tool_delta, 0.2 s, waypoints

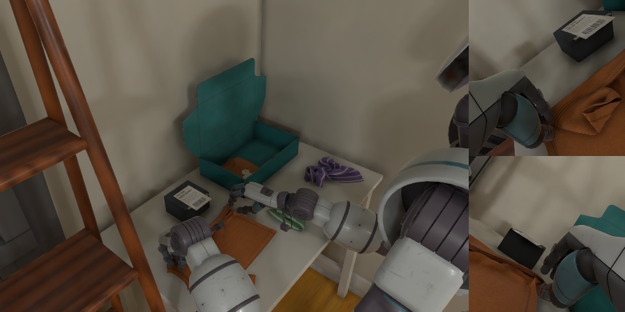R -4 959 1033, -59 74 32, -65 -67 35, 18, tips 21 39 153, 30 77 154, 6 77 155. L -187 969 795, 0 100 1, 70 0 -71, 9, tips 21 -43 153, 30 -73 154, 6 -73 154. Base. Camera 999, -1 58 81, 100 1 0

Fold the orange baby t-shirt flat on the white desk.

R499495492500500500506t500497500i500504500m500503500 L500500493500500499503t501502500i500499500m500499500 B501499500
